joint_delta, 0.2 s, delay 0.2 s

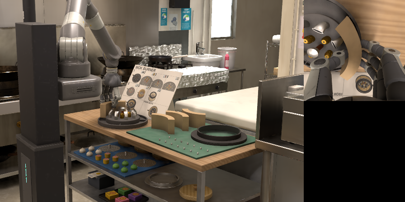R joints -62 49 -25 100 24 43 -91, 464 388 91, -1 3 -100, -11 99 4, 26, tips 0 -24 175, 30 22 177, 0 25 178, -30 22 177. Torso joints 889. Camera -743 -1751 632, 56 80 -21, 82 -57 1

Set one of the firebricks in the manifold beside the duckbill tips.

R499503501498500499503485t500525489i500488496m500482494r500489497
